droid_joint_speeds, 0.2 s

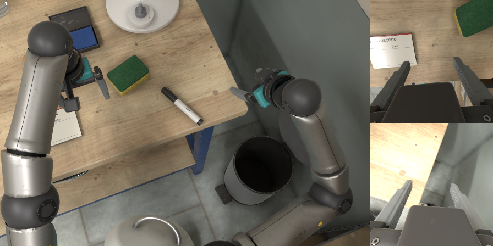R joints 51 80 -5 106 85 -100 1, 395 -406 958, 61 4 -79, 25 -96 15, 70. L joints 131 -13 -135 25 153 -107 32, 462 -29 997, 0 0 -100, 0 -100 0, 80. Torso joints 11. Camera 82 -114 1708, 33 -14 -93, -35 -94 1

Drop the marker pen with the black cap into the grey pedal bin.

[0.38, -0.24, -0.19, 0.53, 0.29, -0.15, 0.59, 0.12, 0.04, 0.05, 0.01, 0.13, 0.01, 0.07, 0.03, 0.00, 0.005]
